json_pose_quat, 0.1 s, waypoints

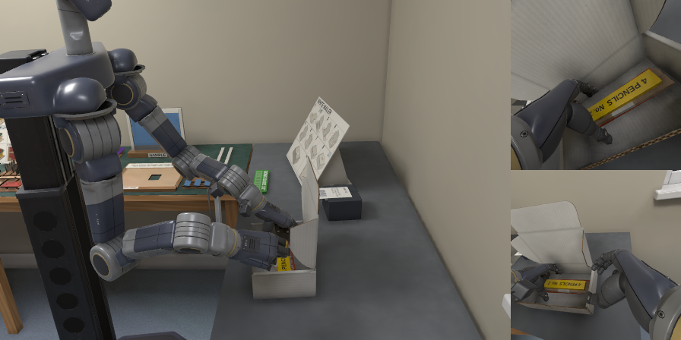R 439 -266 168, 18 68 -71, 97 -25 0, 47, tips 15 16 124, 24 78 125, 6 78 125, -10 40 66, -21 39 59. L 497 -72 44, 2 0 -100, -100 6 -2, 94, tips 15 7 124, 24 -101 126, 6 -101 126, -10 -41 63, -21 -39 58. Base. Camera 370 -1127 749, 6 91 -40, 100 -9 -5
{"right": {"position": [0.439, -0.266, 0.168], "rotation": [0.233, -0.731, -0.566, -0.302], "gripper": 0.047, "thumb": [0.015, 0.016, 0.124], "index": [0.024, 0.078, 0.125], "middle": [0.006, 0.078, 0.125], "ring": [-0.010, 0.040, 0.066], "little": [-0.021, 0.039, 0.059]}, "left": {"position": [0.497, -0.072, 0.044], "rotation": [0.005, -0.684, 0.729, -0.005], "gripper": 0.094, "thumb": [0.015, 0.007, 0.124], "index": [0.024, -0.101, 0.126], "middle": [0.006, -0.101, 0.126], "ring": [-0.010, -0.041, 0.063], "little": [-0.021, -0.039, 0.058]}, "base": [0.000, 0.000, 0.000]}

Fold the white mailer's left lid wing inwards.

{"right": {"position": [0.437, -0.266, 0.169], "rotation": [0.233, -0.735, -0.561, -0.302], "gripper": 0.051, "thumb": [0.015, 0.011, 0.124], "index": [0.024, 0.082, 0.125], "middle": [0.006, 0.082, 0.125], "ring": [-0.010, 0.040, 0.067]}, "left": {"position": [0.496, -0.066, 0.099], "rotation": [0.003, -0.682, 0.731, -0.008], "gripper": 0.090, "thumb": [0.015, 0.004, 0.124], "index": [0.024, -0.097, 0.126], "middle": [0.006, -0.098, 0.126], "ring": [-0.010, -0.041, 0.065], "little": [-0.021, -0.039, 0.059]}, "base": [-0.001, 0.000, 0.000]}
